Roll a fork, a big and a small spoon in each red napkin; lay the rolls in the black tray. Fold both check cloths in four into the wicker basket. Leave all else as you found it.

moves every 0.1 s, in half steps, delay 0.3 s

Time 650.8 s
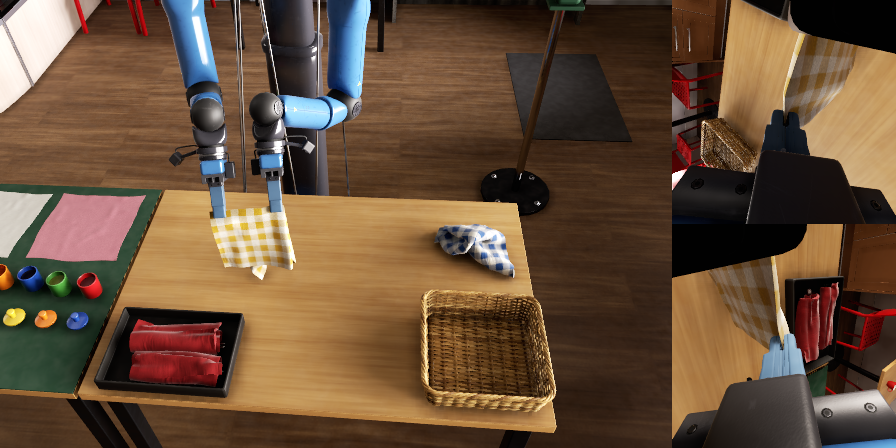C545 R430737493506581442509442419002e407723597 L463737496506581442491558581004e502725587

hold
hold
hold
hold
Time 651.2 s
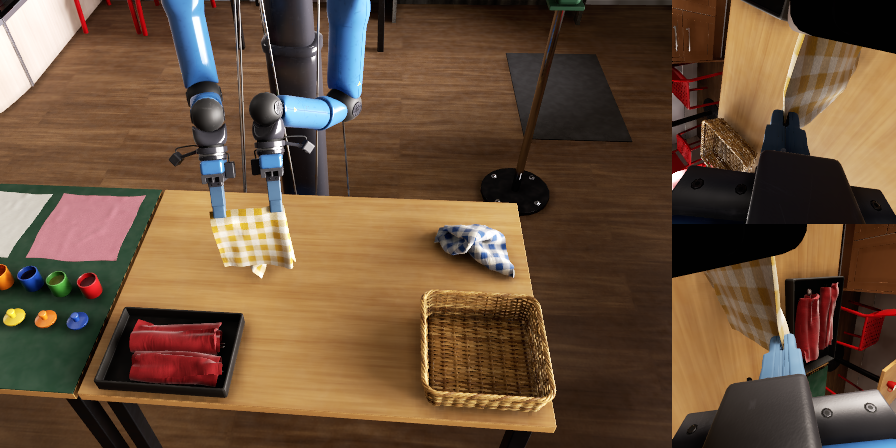C545 R430737493506581442509442419002e407723597 L463737496506581442491558581004e502725587

hold
hold
hold
hold
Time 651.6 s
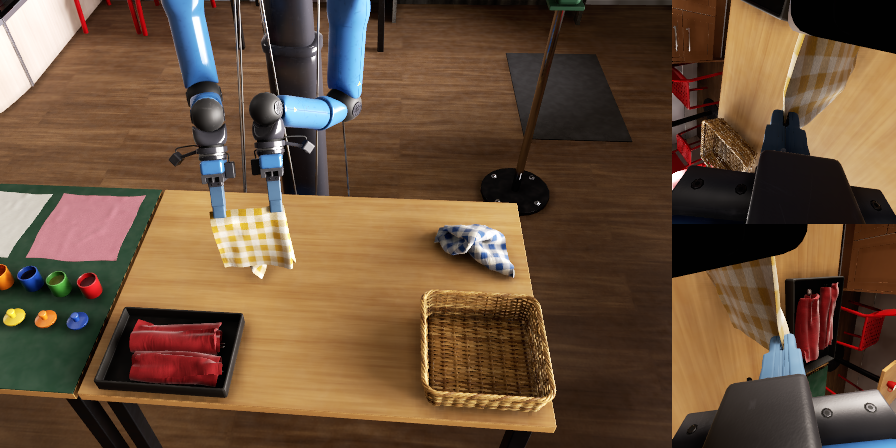C545 R430737493506581442509442419002e407723597 L463737496506581442491558581004e502725587

hold
hold
hold
R501500504500504492500 L500494500501502494500
